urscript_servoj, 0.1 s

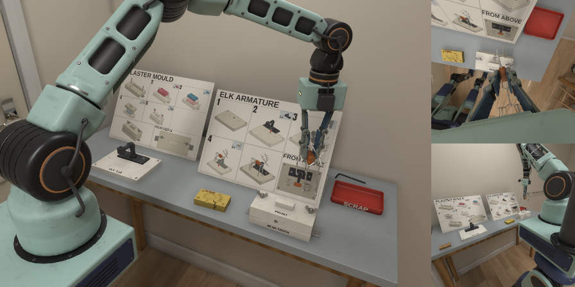R joints 3 47 -47 77 35 71 97, 532 -301 236, 1 0 -100, 51 -86 1, 17. Torso joints 417. Camera -207 -438 636, 77 43 -48, 50 -87 2
servoj([0.0588, 0.8146, -0.8262, 1.3387, 0.6074, 1.2330, 1.6858])
rq_move(224)
set_torso([0.417])

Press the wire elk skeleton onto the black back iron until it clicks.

servoj([-0.0674, 0.7051, -0.8341, 1.4999, 0.5464, 1.1766, 1.6285])
rq_move(255)
